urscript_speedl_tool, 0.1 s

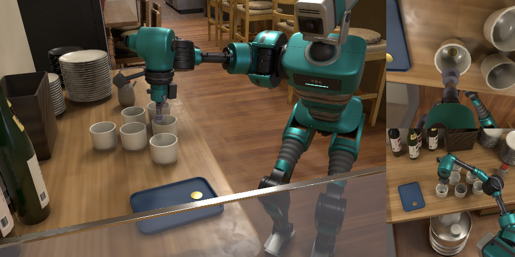R -98 360 731, -8 99 -7, -57 1 82, 40. Camera 480, -2 47 88, 100 4 0

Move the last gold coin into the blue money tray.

speedl(in_tool([-0.015, 0.002, 0.044, 0.00, 0.00, 0.00]), a=5)
rq_move(0)
